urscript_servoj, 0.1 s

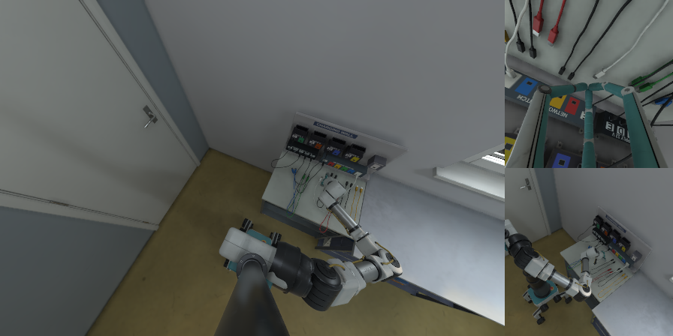R joints 40 54 -71 107 23 -58 -22, 637 -274 838, 58 0 -82, 3 100 2, 2, tips 0 -9 199, 5 3 199, -5 3 199. Torso joints 440. Base. Camera 35 15 1943, 38 18 -91, 41 -91 -1
servoj([0.6939, 0.9434, -1.2363, 1.8740, 0.4000, -1.0147, -0.3873])
rq_move(253)
set_thumb([0.000, -0.009, 0.199])
set_index([0.005, 0.003, 0.199])
set_middle([-0.005, 0.003, 0.199])
set_torso([0.440])
set_base([0.000, 0.000, 0.0000])

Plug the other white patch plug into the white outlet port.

servoj([0.6752, 0.8473, -1.2559, 1.8238, 0.3161, -1.0752, -0.3311])
rq_move(255)
set_thumb([0.000, -0.004, 0.198])
set_index([-0.001, 0.000, 0.197])
set_middle([0.001, 0.000, 0.197])
set_base([0.000, 0.000, -0.0001])
